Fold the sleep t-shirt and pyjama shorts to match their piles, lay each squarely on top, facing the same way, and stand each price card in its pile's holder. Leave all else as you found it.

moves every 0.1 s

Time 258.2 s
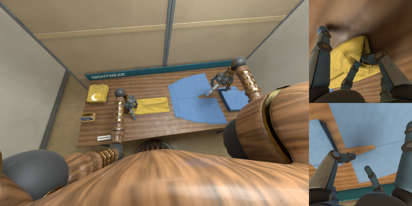C563 R639694389500600500437500578045t500467679i646500657m500532679r354500658e642627284 L447737360520598503403520485002t500514676i625500674m500493677r373500672e438672254

hold
Lr498500499
hold
hold
L499499499
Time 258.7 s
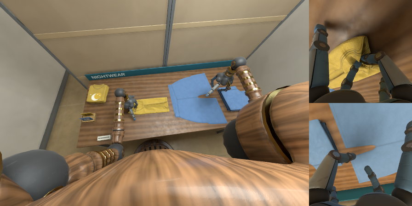C563 R639694389500600500437500578045t500467679i646500657m500532679r354500658e642627284 L447737360520598503403520485002t500514676i629500671m500493677r373500673e438672254

L499497499
L498494499
L498492499500500501500
L498489499
L499487499500500501500
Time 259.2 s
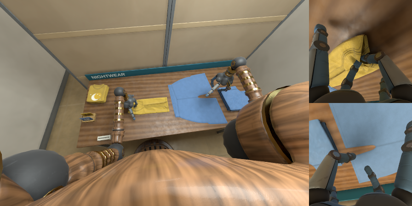C563 R639694389500600500437500578045t500467679i646500657m500532679r354500658e642627284 L446732360519598503403519485002t500514676i629500671m500493677r373500672e438672254

L499486499500500502500
L500485499499501502500e507499506
L502484500499501503500e508498507
L504484500499500504500e507498506
L504486499
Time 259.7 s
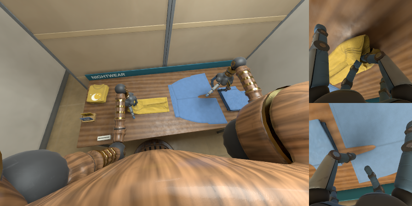C563 R639695389500600500437500578045t500467679i646500657m500532679r354500658e642627284 L447724360513599502402513485002t500515676i629500671m500493677r373500672e441672255

L506487499500500503500
L506489500500500503500
L505491500499500502500
L504493500
L503495499500500501500
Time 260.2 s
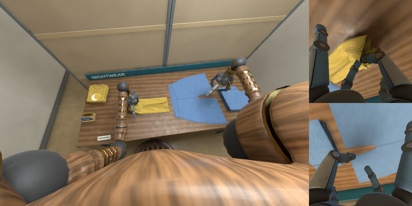C563 R639694389500600500437500578045t500467679i646500657m500532679r354500658e642627284 L450720360510600501402510485002t500515676i629500671m500493677r373500672e442671257

L501497499500500501500
hold
hold
hold
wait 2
L502497499500500501500
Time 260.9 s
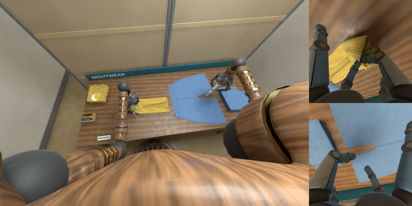C563 R639694389500600500437500578045t500467679i646500657m500532679r354500658e642627284 L450719360509600501402509485002t500515676i629500671m500493677r373500672e443671257

L504494499500500502500
L505493499500500503500
L505493499499500504500
L506492500499500504500
L508491500500500504500
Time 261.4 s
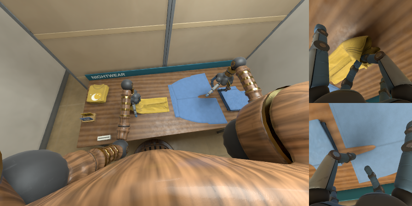C563 R639694389500600500437500578045t500467679i646500657m500532679r354500658e642627284 L454715360502600500401502485002t500515676i629500671m500493677r373500672e445671259

L509491500500500504500
L510490500499500505500
L512490500499500506500
L514490501499500506500
L516491501498500507500
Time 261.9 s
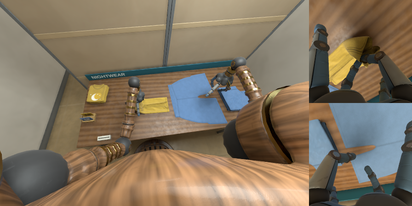C563 R639694389500600500437500578045t500467679i646500657m500532679r354500658e642627284 L460710361492600498402491485002t500515677i629500671m500493676r373500672e449670263

L518492501499500507500
L518493502499500507500e523495509
L517494501499500506500e530493507
L520494501499500506500e532492506
L524495501499500508500e533490507
